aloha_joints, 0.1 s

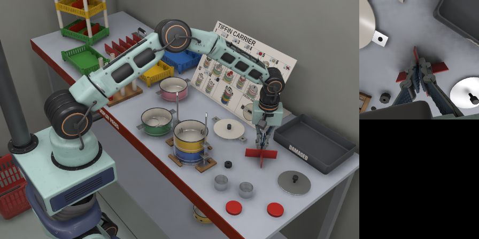R joints 7 60 -27 70 28 56 -82, 609 -228 37, 0 0 -100, 70 -71 0, 2. Torso joints 404. Base. Camera -271 -872 1011, 48 61 -63, 78 -62 0
[0.121, 1.041, -0.465, 1.220, 0.487, 0.984, -1.433, 0.01, 0.404, 0.000, 0.000, 0.000]

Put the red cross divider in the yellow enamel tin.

[0.101, 0.981, -0.479, 1.260, 0.474, 1.006, -1.403, 0.00, 0.404, 0.000, 0.000, 0.000]
